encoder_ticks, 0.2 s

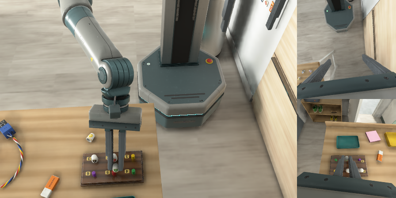R joints 88 35 -92 62 69 -61 -138, 894 -355 68, 53 -8 -85, -15 -99 -1, 17. L joints 97 21 -71 100 101 -110 83, 555 51 249, 0 0 -100, 0 100 0, 128. Torso joints 633. Camera 1224 -287 797, -60 4 -80, 6 100 0
3045,2448,1004,2758,2830,1357,481,17,3156,2281,1237,3186,3196,801,2988,128,633

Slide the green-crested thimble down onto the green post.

3048,2417,1003,2771,2810,1338,527,0,3156,2281,1237,3186,3196,801,2987,128,633
